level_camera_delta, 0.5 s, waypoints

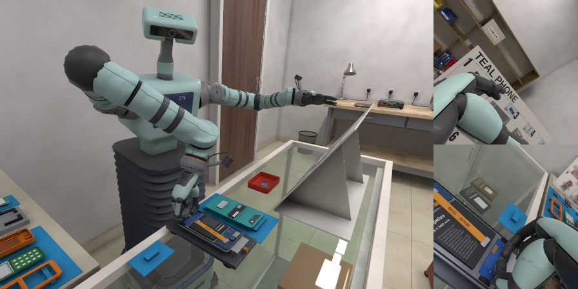R -61 366 479, 13 99 -2, -62 7 -78, 1, tips 15 29 91, 16 46 91, 6 38 53. L 362 116 827, -35 -17 -92, -91 -16 38, 81, tips 13 10 103, 18 -89 104, 3 -89 105. Base. Camera 393, 1 34 94, 100 -2 0

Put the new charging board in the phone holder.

R500501500500500500505t500496500i500503500m500500500 L500500500500500501500 B500500500
